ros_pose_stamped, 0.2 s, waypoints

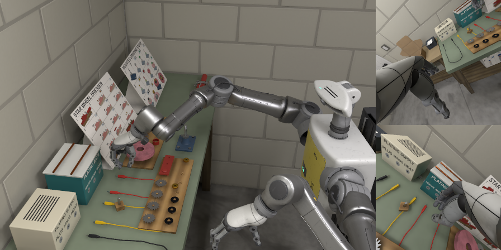R 835 -31 143, -1 0 -100, 99 -10 -1, 18, tips 16 33 134, 26 68 135, 7 68 135, -11 43 71. L 461 403 202, 0 0 -100, -100 0 0, 104, tips 9 10 133, 25 -112 135, 7 -113 135, -11 -113 131. Base. Camera 610 1180 1083, -1 -85 -53, -100 2 0
right_pose: {position: {x: 0.8347, y: -0.0315, z: 0.1428}, orientation: {x: -0.742, y: -0.670, z: 0.004, w: 0.003}}
right_gripper: {position: 0.0183}
right_thumb: {thumb_x: 0.0157, thumb_y: 0.0332, thumb_z: 0.1344}
right_index: {index_x: 0.0261, index_y: 0.0677, index_z: 0.1354}
right_middle: {middle_x: 0.0068, middle_y: 0.0678, middle_z: 0.1353}
right_ring: {ring_x: -0.0112, ring_y: 0.0430, ring_z: 0.0712}
left_pose: {position: {x: 0.4614, y: 0.4027, z: 0.2015}, orientation: {x: 0.707, y: -0.707, z: -0.001, w: 0.001}}
left_gripper: {position: 0.1037}
left_thumb: {thumb_x: 0.0088, thumb_y: 0.0099, thumb_z: 0.1331}
left_index: {index_x: 0.0249, index_y: -0.1125, index_z: 0.1348}
left_middle: {middle_x: 0.0065, middle_y: -0.1125, middle_z: 0.1353}
left_ring: {ring_x: -0.0114, ring_y: -0.1133, ring_z: 0.1313}
base: {forward: 0.0000, left: 0.0000, turn_left: 0.000}

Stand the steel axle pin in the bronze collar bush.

right_pose: {position: {x: 0.8476, y: 0.0228, z: 0.1407}, orientation: {x: -0.739, y: -0.674, z: 0.002, w: 0.000}}
right_gripper: {position: 0.0180}
right_thumb: {thumb_x: 0.0155, thumb_y: 0.0334, thumb_z: 0.1344}
right_ring: {ring_x: -0.0112, ring_y: 0.0431, ring_z: 0.0712}
left_pose: {position: {x: 0.4615, y: 0.4026, z: 0.2016}, orientation: {x: 0.707, y: -0.707, z: 0.000, w: 0.001}}
base: {forward: 0.0000, left: 0.0001, turn_left: 0.000}
